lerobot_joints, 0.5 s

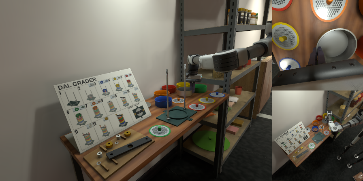R joints -73 83 98 118 -79 -87 29, 652 98 40, 0 1 -100, 96 26 0, 4. Torso joints 624. Base. Camera 132 1078 407, 72 -62 -30, -67 -74 -9
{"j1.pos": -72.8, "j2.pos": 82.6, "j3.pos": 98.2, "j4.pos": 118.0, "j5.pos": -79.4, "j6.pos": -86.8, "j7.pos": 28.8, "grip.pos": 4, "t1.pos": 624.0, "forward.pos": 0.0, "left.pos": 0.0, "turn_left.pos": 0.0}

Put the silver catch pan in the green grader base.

{"j1.pos": -74.0, "j2.pos": 88.4, "j3.pos": 89.6, "j4.pos": 114.1, "j5.pos": -88.4, "j6.pos": -91.4, "j7.pos": 34.8, "grip.pos": 0, "t1.pos": 622.8, "forward.pos": 0.0, "left.pos": 0.0, "turn_left.pos": 0.0}
